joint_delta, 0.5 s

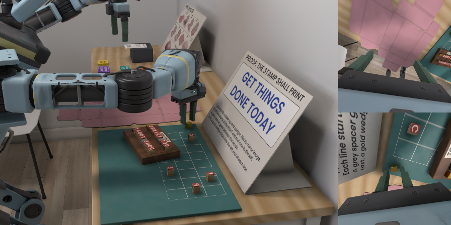R joints 121 26 -88 67 -92 89 -64, 643 -191 43, 1 1 -100, -97 -25 -1, 30. L joints 137 26 -72 86 102 -115 65, 519 137 273, 0 0 -100, 0 -100 0, 110. Torso joints 326. Base. Camera 74 -1271 620, 38 83 -41, 91 -42 1

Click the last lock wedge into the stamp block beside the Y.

R493500498500496493500470
